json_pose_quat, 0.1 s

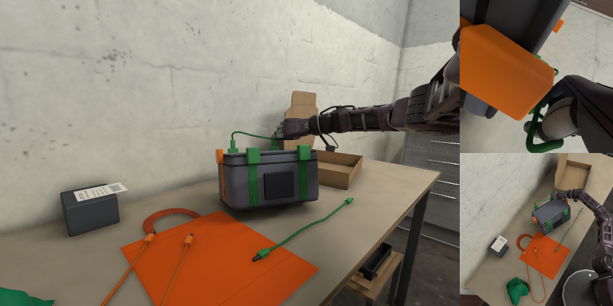R 165 -777 190, 42 -82 -37, 90 43 7, 6, tips 12 31 104, 11 64 107, 5 36 61, -8 34 54, -18 33 49. Base. Camera 282 22 314, 7 -97 -22, -100 -8 1
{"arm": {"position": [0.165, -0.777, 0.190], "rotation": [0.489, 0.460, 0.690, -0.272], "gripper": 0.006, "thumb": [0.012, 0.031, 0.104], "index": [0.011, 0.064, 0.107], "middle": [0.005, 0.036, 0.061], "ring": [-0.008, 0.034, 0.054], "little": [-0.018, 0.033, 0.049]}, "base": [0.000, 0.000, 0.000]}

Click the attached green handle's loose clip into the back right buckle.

{"arm": {"position": [0.161, -0.781, 0.183], "rotation": [0.482, 0.460, 0.692, -0.279], "gripper": 0.000, "index": [0.013, 0.052, 0.105], "middle": [0.005, 0.036, 0.060], "little": [-0.017, 0.033, 0.049]}}
